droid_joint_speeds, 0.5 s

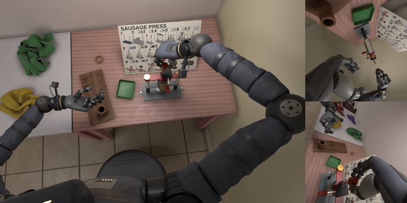R joints -58 122 43 99 131 -39 -44, 533 -260 1084, -1 0 -100, 50 87 0, 18, tips 14 28 124, 24 60 125, 6 60 125, -10 43 56, -22 42 51. L joints 28 42 -53 91 141 -51 97, 474 36 1020, 19 -83 53, 23 56 80, 45, tips 15 -17 125, 24 -77 125, 6 -77 125, -10 -40 66, -22 -39 59. Torso joints 796. Base. Camera 169 -174 1869, 27 -3 -96, -11 -99 0

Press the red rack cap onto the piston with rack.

[0.00, 0.01, -0.03, 0.00, 0.02, 0.03, -0.04, 0.97, 0.000, 0.000, 0.000, 0.000, 0.000, 0.000, 0.000, 0.000, 0.000, 0.000, 0.000, 0.000, 0.000, 0.000, 0.000, 0.00, 0.00, 0.00, 0.00, 0.00, 0.00, 0.00, 0.53, 0.000, 0.000, 0.000, 0.000, 0.000, 0.000, 0.000, 0.000, 0.000, 0.000, 0.000, 0.000, 0.000, 0.000, 0.000, 0.001, 0.000, 0.000, 0.000]
